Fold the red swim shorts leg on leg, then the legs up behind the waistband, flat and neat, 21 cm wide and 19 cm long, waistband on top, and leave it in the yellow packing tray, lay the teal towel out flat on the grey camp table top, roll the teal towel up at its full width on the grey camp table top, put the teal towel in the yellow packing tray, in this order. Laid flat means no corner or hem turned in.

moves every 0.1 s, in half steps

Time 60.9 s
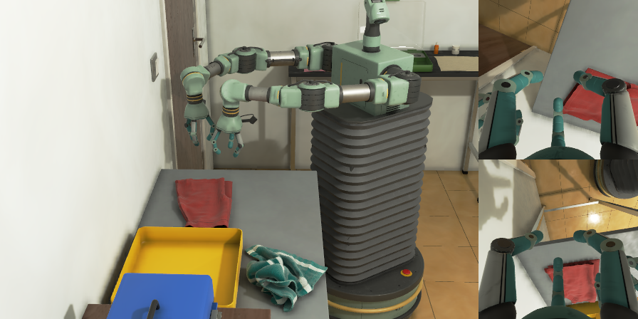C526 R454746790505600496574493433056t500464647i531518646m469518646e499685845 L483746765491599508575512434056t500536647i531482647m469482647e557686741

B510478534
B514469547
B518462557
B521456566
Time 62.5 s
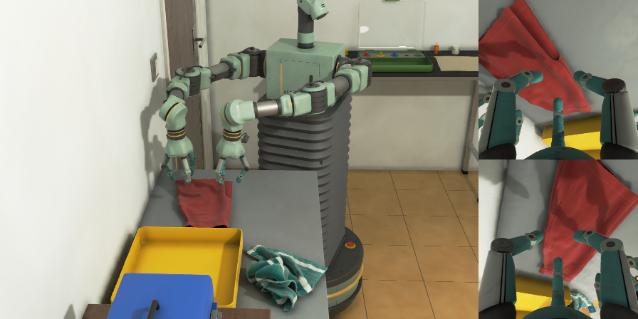C526 R446746715507600500599493492056t500464647i531518646m469518646e449685786 L484746711488599501599512493056t500536647i531482647m469482647e558686737

hold
hold
hold
hold
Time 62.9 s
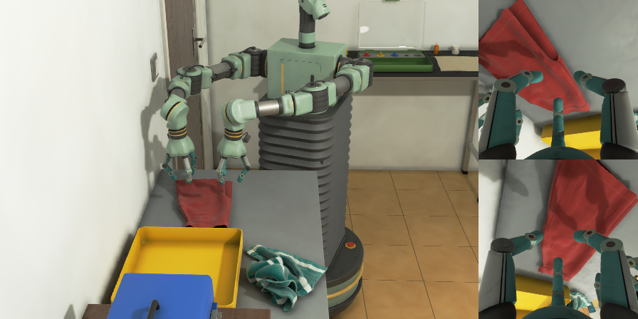C526 R447746715507600500599493492056t500464647i531518646m469518646e449685786 L484746712488599501599512493056t500536647i531482647m469482647e557686738

hold
hold
hold
hold
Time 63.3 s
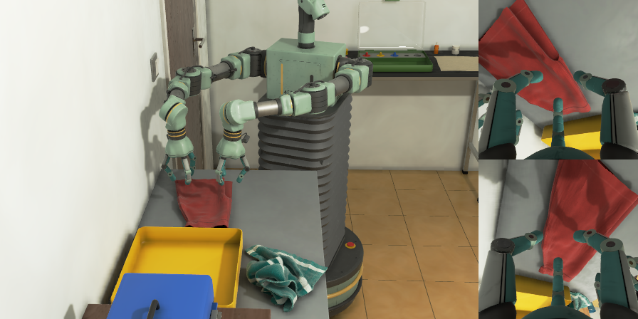C526 R446746715507600500599493492056t500464647i531518646m469518646e449685786 L484746712488599501599512493056t500536647i531482647m469482647e557686738

hold
hold
R503502503 L501504502
R501510504 L499510502
